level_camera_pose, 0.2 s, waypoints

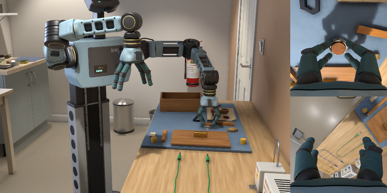R -48 258 1180, 0 100 0, 81 0 59, 112, tips 19 -66 131, 19 66 131, -19 66 131, -19 -66 131. L 303 530 1541, 0 100 0, 99 0 -16, 33, tips 19 25 131, 19 -24 131, -19 -25 131, -19 24 131. Base. Camera 1393, 0 25 97, 100 1 0
R488565545500600500581500559112t500500500i500500500m500500500r500500500 L576632635500600500599500484033t500500500i500500500m500500500r500500500 B500500500

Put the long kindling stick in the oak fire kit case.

L574628634500600500599500484026t500497499i500505499m500505499r500494498
